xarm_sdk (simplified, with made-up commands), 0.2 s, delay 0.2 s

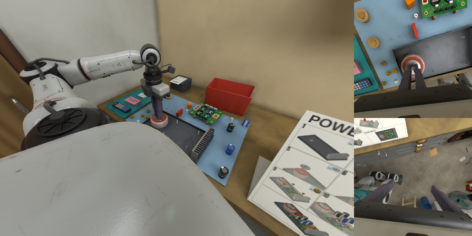R 275 -416 216, 0 0 -100, 0 -100 0, 128. L 273 483 72, 0 0 -100, 23 -97 0, 11. Base. Head 58 42. Camera 115 71 440, 40 63 -67, 84 -54 0
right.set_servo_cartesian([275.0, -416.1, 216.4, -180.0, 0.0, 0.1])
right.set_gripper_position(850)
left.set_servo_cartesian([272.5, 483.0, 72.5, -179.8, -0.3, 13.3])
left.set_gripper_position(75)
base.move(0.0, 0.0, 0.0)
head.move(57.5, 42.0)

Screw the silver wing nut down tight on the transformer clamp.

left.set_gripper_position(267)
head.move(57.4, 42.0)
